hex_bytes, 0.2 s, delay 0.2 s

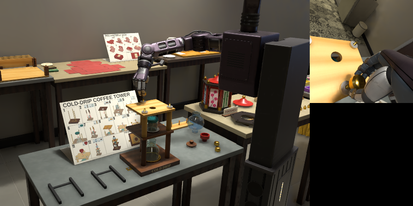R -40 446 1422, 0 100 -1, -26 -1 -97, 22, tips 13 19 104, 20 54 105, 5 54 105, -8 35 47, -18 35 43. Base. Camera 777, 1 33 94, 100 -3 0

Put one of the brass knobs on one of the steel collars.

805806836800800800E72800800800800800800800800800800800800800800800800800800
